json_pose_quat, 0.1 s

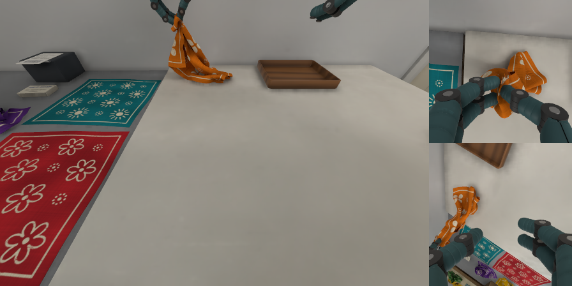R 564 -174 1013, 24 43 -87, -81 -40 -42, 43, tips 0 -31 146, 12 30 147, -12 29 147. L 723 104 973, 36 -13 -92, -2 -99 13, 0, tips 0 8 143, 12 -9 146, -12 -8 145. Base. Head 0 45. Camera 190 0 1025, 71 0 -71, 0 -100 0
{"right": {"position": [0.564, -0.174, 1.013], "rotation": [0.253, -0.837, 0.485, 0.002], "gripper": 0.043, "thumb": [0.000, -0.031, 0.146], "index": [0.012, 0.030, 0.147], "middle": [-0.012, 0.029, 0.147]}, "left": {"position": [0.723, 0.104, 0.973], "rotation": [0.066, 0.981, 0.002, 0.182], "gripper": 0.000, "thumb": [0.000, 0.008, 0.143], "index": [0.012, -0.009, 0.146], "middle": [-0.012, -0.008, 0.145]}, "base": [0.000, 0.000, 0.000], "head": [0.002, 0.787]}

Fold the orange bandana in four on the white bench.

{"right": {"position": [0.558, -0.174, 1.012], "rotation": [0.259, -0.832, 0.490, 0.015], "gripper": 0.045, "index": [0.012, 0.031, 0.147], "middle": [-0.012, 0.030, 0.147]}, "left": {"position": [0.710, 0.102, 0.989], "rotation": [0.076, 0.981, 0.022, 0.179], "thumb": [0.000, 0.001, 0.140], "index": [0.012, -0.001, 0.142], "middle": [-0.012, -0.002, 0.142]}, "head": [0.002, 0.785]}
